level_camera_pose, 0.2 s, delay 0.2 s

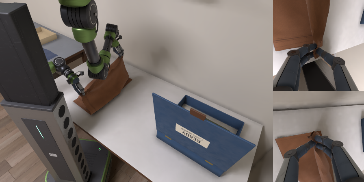R -106 748 1233, 45 90 -1, 67 -34 -66, 0, tips 0 -15 143, 12 -2 145, -12 -1 145. L -340 830 875, 43 87 -24, 63 -48 -61, 0, tips 0 2 145, 12 -12 147, -12 -12 146. Base. Camera 965, 1 67 74, 100 -2 0
R473687558545590499567466434000t500500500i500500500m500500500 L415707469543587476563452439000t500500500i500500500m500500500 B500500500

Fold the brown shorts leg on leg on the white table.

R463700567549587497564461434000t500517492i500487493m500485492 L409715474542587473563451440000t500477486i500520491m500518492
